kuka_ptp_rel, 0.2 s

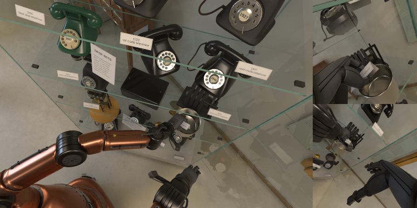R joints -5 23 1 88 -34 37 21, 585 -192 249, 0 0 -100, 100 0 0, 81, tips 13 -10 103, 18 89 104, 3 90 105, -11 90 102. L joints -17 69 3 52 -94 30 109, 764 -30 132, 44 -23 -87, -86 -37 -35, 5, tips 14 -29 104, 17 -46 105, 4 -47 104, -11 -48 102. Torso joints 146. Camera 428 -142 1064, 29 27 -92, 78 -62 7

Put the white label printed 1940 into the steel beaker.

R: PTP_REL {A1 0.00, A2 0.06, A3 0.00, A4 -0.07, A5 0.00, A6 0.02, A7 -0.01}
L: PTP_REL {A1 1.73, A2 4.47, A3 1.42, A4 -7.91, A5 2.21, A6 -2.15, A7 -1.02}
L: GRIP(0.0)
L: SET_thumb({thumb_x 0.2, thumb_y 2.5, thumb_z 0.5})
